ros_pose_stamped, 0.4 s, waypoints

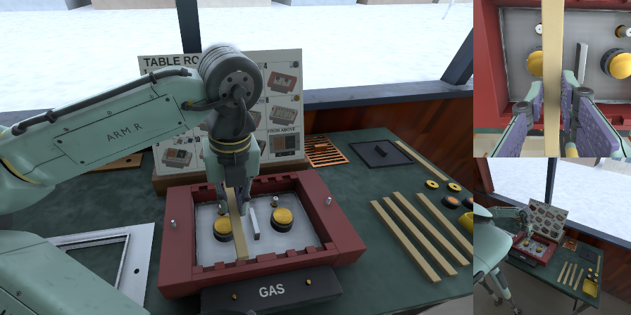R 493 -50 138, 0 -1 -100, 2 -100 1, 19. Base. Camera 240 -14 478, 75 -13 -65, -17 -99 0
pose: {position: {x: 0.4928, y: -0.0500, z: 0.1383}, orientation: {x: 1.000, y: 0.011, z: -0.002, w: 0.006}}
gripper: {position: 0.0192}
base: {forward: 0.0000, left: 0.0000, turn_left: 0.000}

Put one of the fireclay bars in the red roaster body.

pose: {position: {x: 0.5026, y: 0.0087, z: 0.1107}, orientation: {x: 1.000, y: 0.003, z: -0.001, w: 0.002}}
gripper: {position: 0.0078}
